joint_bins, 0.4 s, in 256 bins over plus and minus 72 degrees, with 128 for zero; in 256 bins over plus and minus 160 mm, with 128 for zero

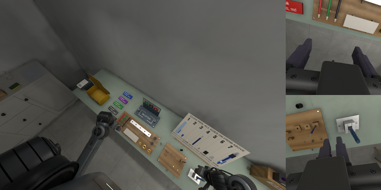R joints 19 62 -51 110 -71 -35 124, 313 -339 167, 0 0 -100, -7 -100 0, 16. L joints -32 -4 10 131 15 -99 -25, 234 314 211, 0 0 -100, 0 -100 0, 94. Torso joints 694. Base. Camera 216 37 971, 42 28 -86, 55 -84 0

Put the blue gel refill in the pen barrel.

141 113 114 123 123 122 140 54 128 128 128 128 128 128 128 255 127 128 128 128
